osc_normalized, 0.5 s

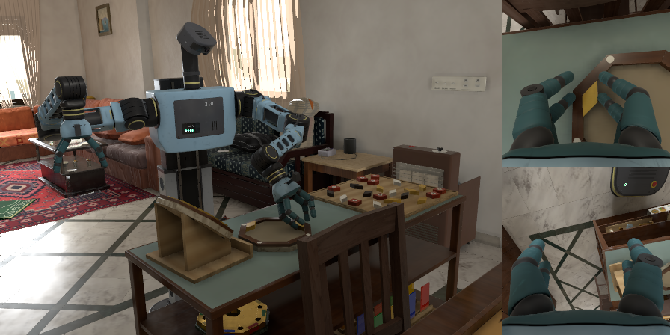R 337 -465 1061, 0 0 -100, 0 100 0, 112, tips 19 -66 131, 19 66 131, -19 66 131, -19 -66 131. L 641 109 870, 56 27 -78, 21 -96 -18, 34, tips 19 25 131, 19 -25 131, -19 -25 131, -19 26 132. Base. Camera 1693 -601 1342, -86 44 -24, 46 89 -4

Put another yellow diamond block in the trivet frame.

[0.000, -0.002, -0.001, 0.000, 0.000, 0.000, -1.00, 0.000, 0.000, 0.000, 0.000, 0.000, 0.000, 0.000, 0.000, 0.000, 0.000, 0.000, 0.000, -0.027, 0.363, 0.207, -0.037, -0.009, 0.155, 0.39, 0.000, 0.000, 0.000, 0.000, 0.000, 0.000, 0.000, 0.000, 0.000, 0.000, 0.000, 0.000, 0.000, 0.000, 0.000]
